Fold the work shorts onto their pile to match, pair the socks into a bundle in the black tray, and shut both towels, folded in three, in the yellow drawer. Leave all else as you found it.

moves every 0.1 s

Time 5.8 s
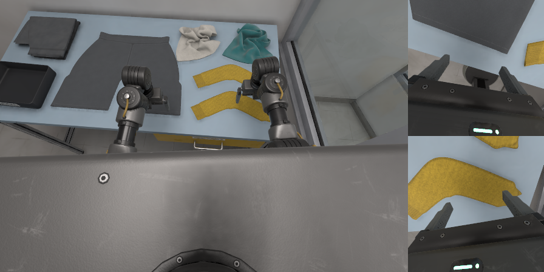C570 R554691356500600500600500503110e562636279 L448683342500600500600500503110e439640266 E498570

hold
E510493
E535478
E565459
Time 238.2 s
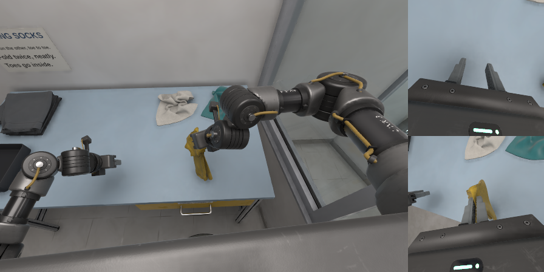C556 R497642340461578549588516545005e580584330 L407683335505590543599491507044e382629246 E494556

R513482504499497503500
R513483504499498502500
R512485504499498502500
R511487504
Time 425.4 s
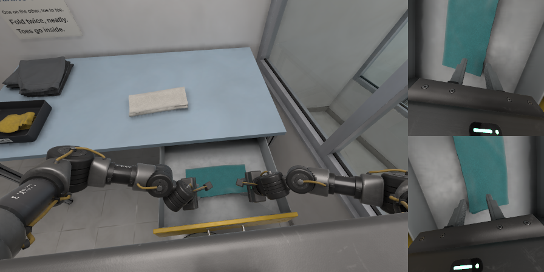C556 R541702315469591528490467594043e624617281 L494702310524591534510532406038e415615298 E494556

R496476513498500501500 L496477512498500498506
R494477516498499501500 L494477516e491483511
R493477519498499501504 L493477519499501499500
R492478521e494488523 L493478521499501499500
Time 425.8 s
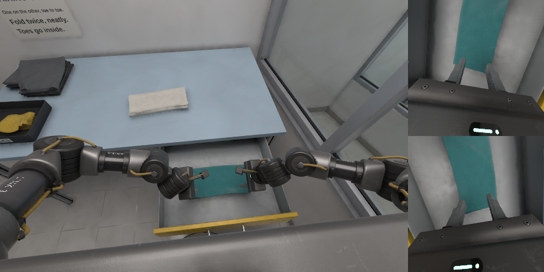C556 R539691322467591526490470595047e623613287 L492691317527591532510530405044e412609302 E494556

R492478521499500501500 L492479521499501498504
R491478521499500501500 L491479522
R491478521499500501503 L490478522499500499500
R490479521499500500500 L490480521499500500500
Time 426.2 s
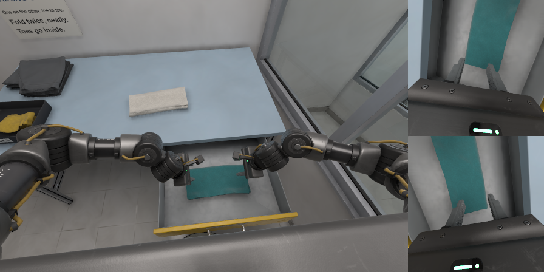C556 R536683331466591525490470595050e620609296 L488683326528591531510529405048e407602305 E494556

R490481519 L489481522499501500500
R488482519499501500500 L488482521
R489484517 L488483520499501500504
R488485516498501500500 L488485518499501500500
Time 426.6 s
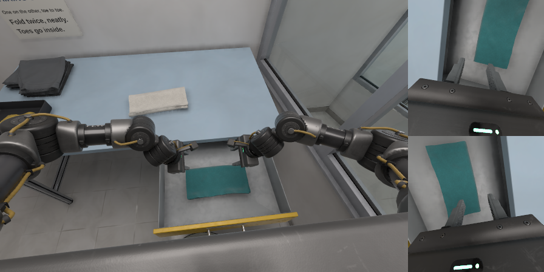C556 R532676338466591524491471595050e615606304 L484676333529591529509528404048e404595308 E494556

R489486515499502499503 L488486518499502500500
R489487515499502500500 L489488517499502500500e493484505
R490490513 L489490516
R490491512499501500500 L489491515500501500500
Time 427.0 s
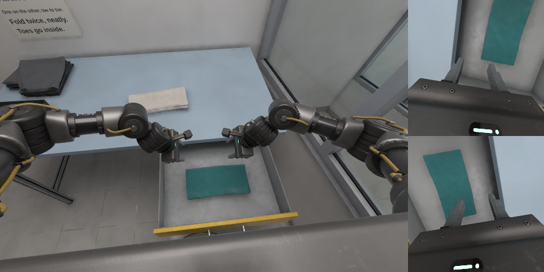C556 R527671344467591523493473596053e609603310 L479671341529592527507527404052e401589310 E494556

R491491511500502499500 L490492513500502500500
R491492510 L491492512499502500500
R491493509500502500500 L492493511
R492494509 L492494511500501500500
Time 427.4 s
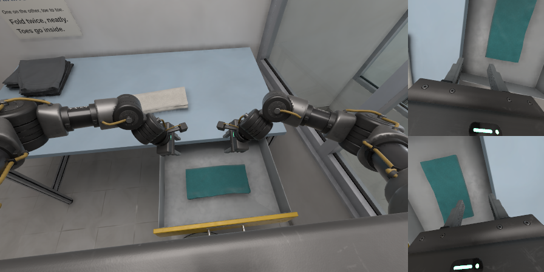C556 R524668348468592524495473596053e605602314 L476668346530592526505526403052e399586310 E494556

R493495508499501500500 L493495510500501500500
L495497506
R498499502
R500500500 L500500500
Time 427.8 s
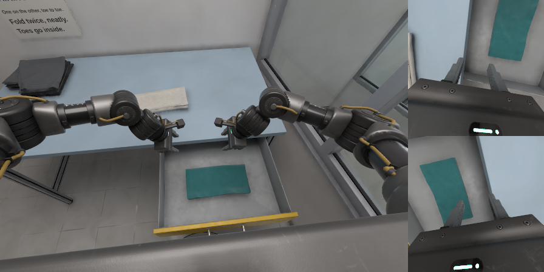C556 R522667350468592523496474597053e602601315 L474667348530592526504526403052e397584310 E494556

hold
hold
B504500503
B514500513
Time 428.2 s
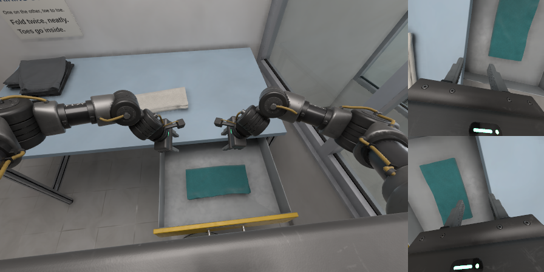C556 R522666351468592524496474596053e602601315 L474666349530592526504526403052e397584311 E494556

B529501527
R498502503 L498502502 B543502542
B553502550
R497502503 L497502503 B560503555
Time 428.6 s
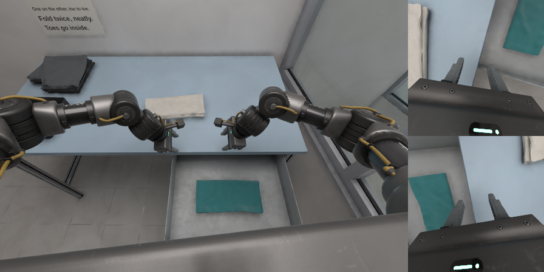C556 R521667350468592523496474596053e604601310 L474667348530592526504526403052e399584309 E494556

B562503557
L499500499 B556503554
B548502546
B537502535
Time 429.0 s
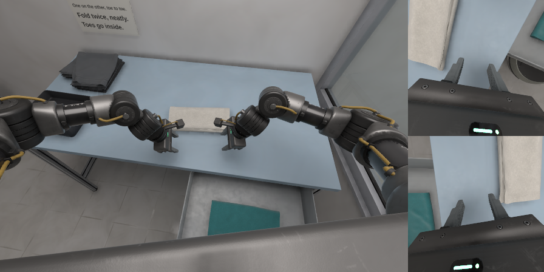C556 R521667350468592523496474597053e602601315 L473667348530592525504525403052e397584309 E494556

L501498498 B522501520
L502498498
R503498496
hold
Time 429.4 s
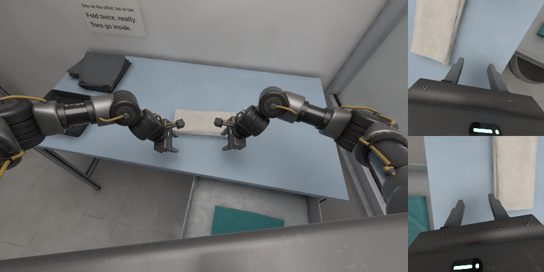C556 R522666350468592523496474597053e602601316 L474667348530592526504526403052e397584310 E494556

R501499499 L501499499
hold
hold
hold
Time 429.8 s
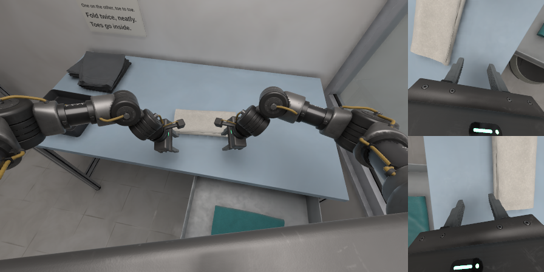C556 R522667350468592523496474597053e603601315 L474667348530592525504525403052e398584309 E494556

hold
R501499503500501500500 L501499504500501500500
R501500508499502500500 L501500510500502500500
R500501512499502500500 L501501515499502500500
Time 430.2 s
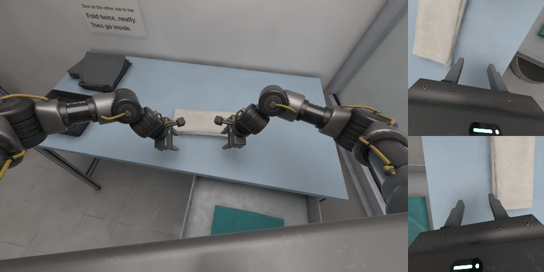C556 R522666352469592523498475597053e602601316 L474667351531592525502526403052e398584311 E494556

R501501512499503500500 L501501517499502500500
R502501513499503500500 L502500518499503500500
R503501515499504500500 L503500520499504500500
R502502517499504500500 L502502522499504500500
